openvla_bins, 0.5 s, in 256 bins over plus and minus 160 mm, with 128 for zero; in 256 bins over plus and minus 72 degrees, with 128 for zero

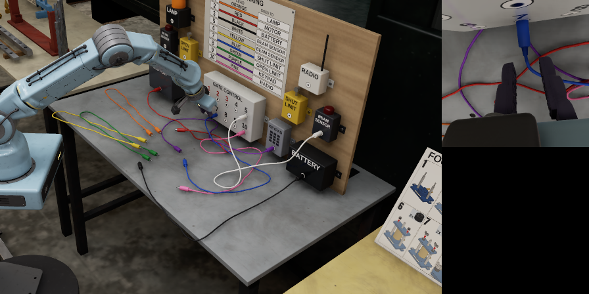R -61 -132 1877, 29 58 76, 70 42 -58, 24. Base. Camera 1004, 5 -84 -55

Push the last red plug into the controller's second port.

90 136 99 128 79 98 86 128 128 128
